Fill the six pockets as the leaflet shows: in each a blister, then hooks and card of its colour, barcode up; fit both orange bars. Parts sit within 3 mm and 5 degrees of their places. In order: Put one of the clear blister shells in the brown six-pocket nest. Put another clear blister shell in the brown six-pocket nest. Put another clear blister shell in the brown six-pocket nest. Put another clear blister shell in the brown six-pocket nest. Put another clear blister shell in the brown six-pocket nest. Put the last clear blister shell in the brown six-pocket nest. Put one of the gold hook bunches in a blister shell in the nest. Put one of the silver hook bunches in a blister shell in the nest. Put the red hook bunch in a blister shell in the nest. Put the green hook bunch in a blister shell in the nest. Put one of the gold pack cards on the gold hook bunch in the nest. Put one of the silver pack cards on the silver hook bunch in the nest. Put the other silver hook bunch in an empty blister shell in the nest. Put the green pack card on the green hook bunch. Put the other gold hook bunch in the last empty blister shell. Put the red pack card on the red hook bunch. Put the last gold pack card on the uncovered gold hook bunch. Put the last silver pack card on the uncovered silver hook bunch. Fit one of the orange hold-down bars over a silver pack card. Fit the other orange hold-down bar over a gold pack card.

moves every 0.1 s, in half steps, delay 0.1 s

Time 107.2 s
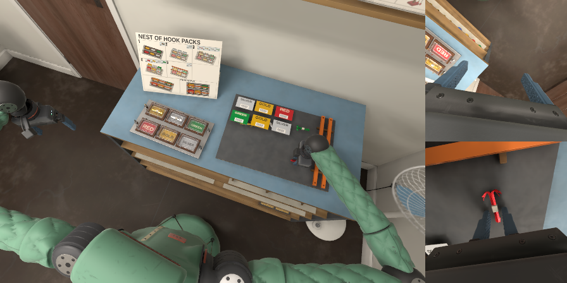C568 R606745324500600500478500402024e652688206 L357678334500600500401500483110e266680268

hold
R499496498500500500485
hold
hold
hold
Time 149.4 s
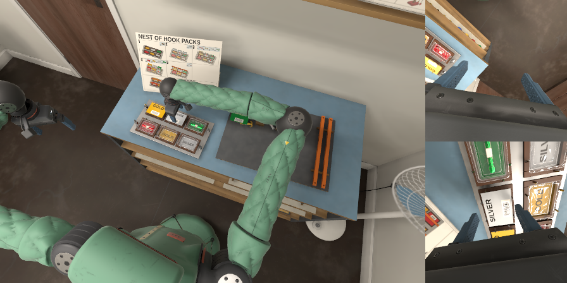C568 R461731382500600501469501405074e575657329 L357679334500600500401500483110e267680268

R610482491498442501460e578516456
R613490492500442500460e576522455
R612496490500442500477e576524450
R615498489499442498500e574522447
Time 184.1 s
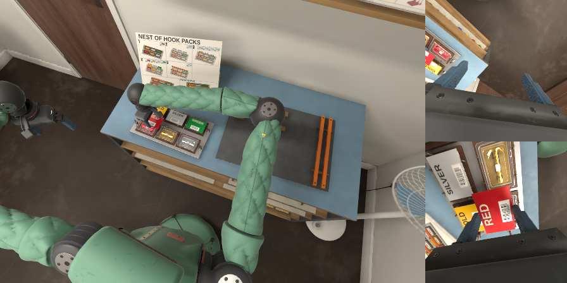C568 R425729370501600500461500408065e544655339 L357679334500600500401500483110e267680268

R477526494
R495514498
hold
R501496497
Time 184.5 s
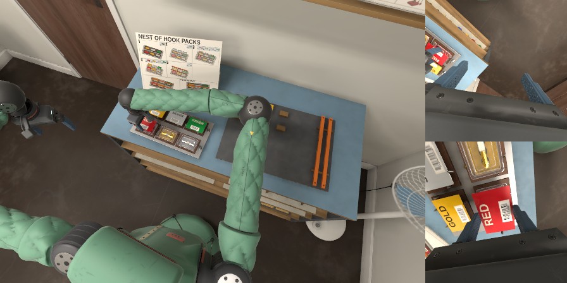C568 R420734370500600500461500408065e541657340 L357679334500600500401500483110e267679268

hold
hold
hold
R504498498
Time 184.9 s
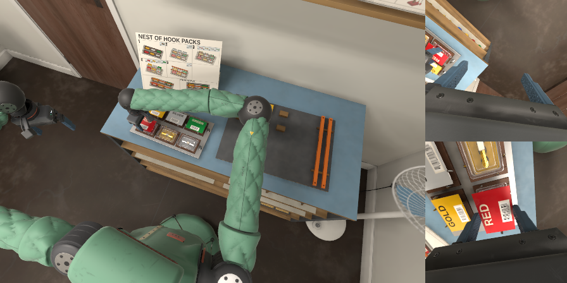C568 R419734370500600500461500408065e541657340 L357679334500600500401500483110e267680268

R505498497
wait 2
R501496497
hold
R501500497
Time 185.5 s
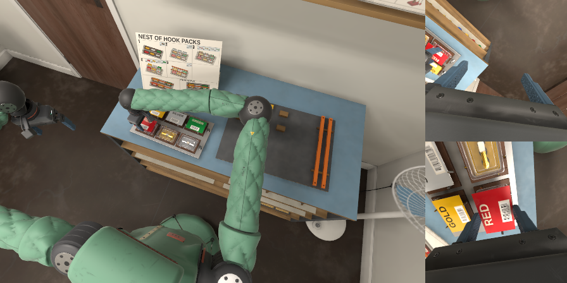C568 R420734369500600500461500408065e541657340 L357679334500600500401500483110e267680268

R501508497
R501516497501498502500
R502520499
R502518499
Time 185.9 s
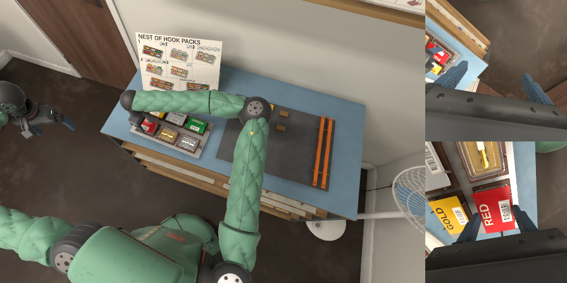C568 R420738369500600500462500407065e541660341 L357679334500600500401500483110e267680268

R501516497
R501512497
R501506497
R501502497500500500510
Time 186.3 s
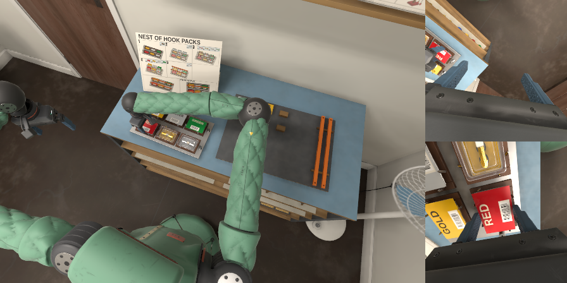C568 R420741370500600500462500407065e541661341 L357679334500600500401500483110e267680268

R501498497500500500509
hold
hold
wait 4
R504484498
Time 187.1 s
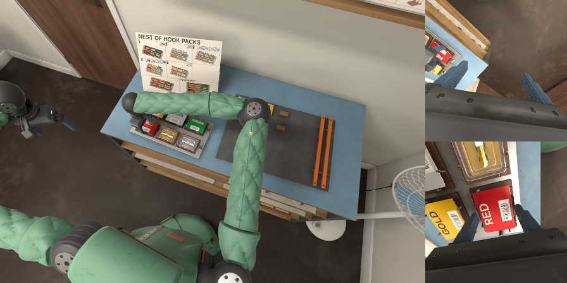C568 R420741369500600500462500407074e541662341 L357679334500600500401500483110e267680268

R506466499e495486498
R521444501e507472492
R542430503
R573438510500498500500
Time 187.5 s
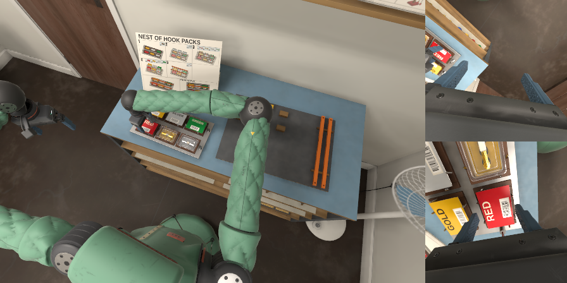C568 R423733370500600500462500407074e546656339 L357679334500600500401500483110e267680268

R598460515
R608480519e581500474
R609492516500498500500e580506473
R607496515e575508471
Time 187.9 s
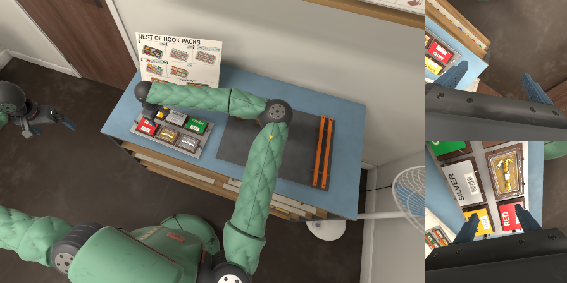C568 R440726373500600500463500407074e560654334 L357678334500600500401500483110e267680268

R609498516
R607496517499498498500
R609498516e570516466
R609498516e569510463
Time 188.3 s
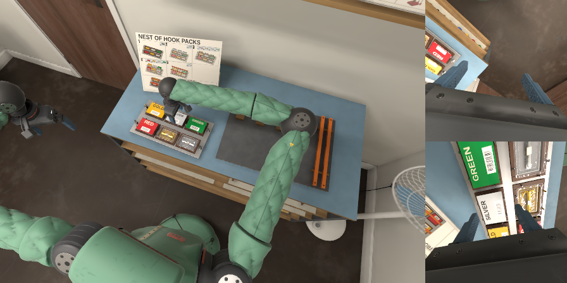C568 R466726378500600500465500406074e582656325 L357678334500600500401500483110e267680268

R609496516502498499500e567510459
R610496518e564514458
R607498517500498500500e557518462
R610498518e558518459
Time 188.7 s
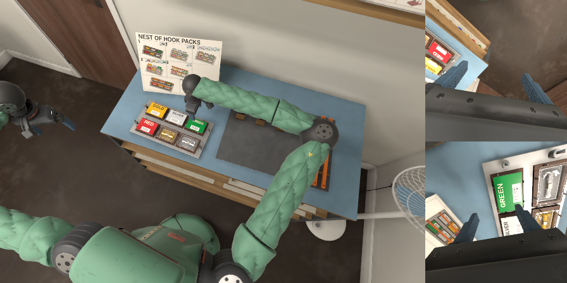C568 R486726382500600501466501406074e594657317 L357679334500600500401500483110e266680268

R609498516e553516459
R612496517500498500500e549514459
R609496516e546514459
R609498516e541514461
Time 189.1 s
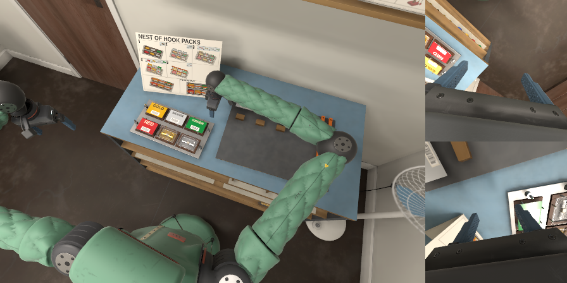C568 R509726386500600500467500406074e608660307 L357678334500600500401500483110e266680268

R609498516501498497500
R607496517
R609498516
R609498516500500500500e530516467
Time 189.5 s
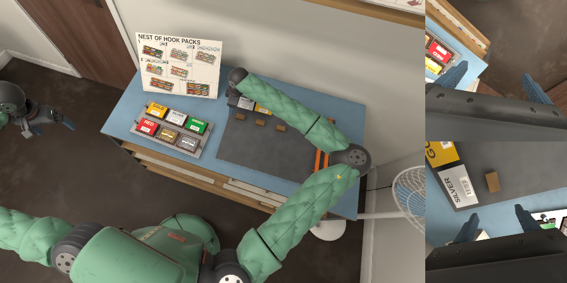C568 R536726391500600500468500405074e620664294 L357678334500600500401500483110e266680268

R607498517500498500500e524512472
R609502516e522512473
R609510516e520516477
R598522515502498499500e516520483
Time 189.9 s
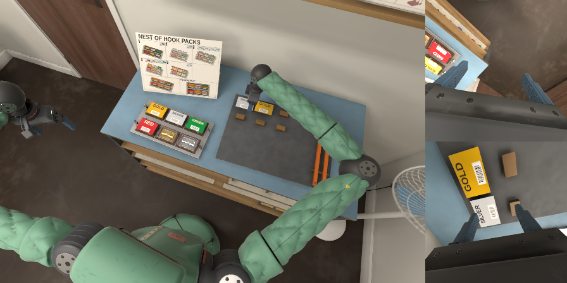C568 R556726395500600500469500405074e625665288 L357678334500600500401500483110e266680268

R585532513e512524489
R556534508e504522500
R526530503e500518504
R508516498
